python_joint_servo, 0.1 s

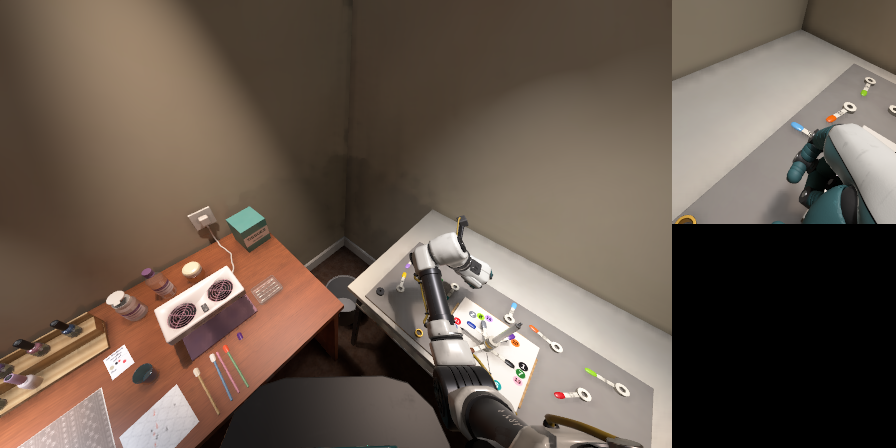R joints 17 10 82 -33 -94 119, 465 -436 885, 37 -18 -91, -46 -89 -1, 21, tips 17 22 106, 17 72 108, 7 43 74, -10 40 66, -21 39 59. Torso joints 411. Base. Camera 76 -6 1516, 70 -1 -71, -2 -100 0
arm.servo_j([0.291, 0.181, 1.439, -0.576, -1.648, 2.085])
arm.gripper.move(0.021)
arm.move_thumb(0.017, 0.022, 0.106)
arm.move_index(0.017, 0.072, 0.108)
arm.move_middle(0.007, 0.043, 0.074)
arm.move_ring(-0.010, 0.040, 0.066)
arm.move_little(-0.021, 0.039, 0.059)
torso.move(0.411)
base.move(0.000, 0.000, 0.000)

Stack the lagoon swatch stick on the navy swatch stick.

arm.servo_j([0.362, 0.142, 1.222, -0.620, -1.656, 2.306])
arm.move_thumb(0.016, 0.021, 0.106)
arm.move_index(0.016, 0.072, 0.108)
arm.move_middle(0.007, 0.044, 0.073)
arm.move_little(-0.021, 0.038, 0.058)
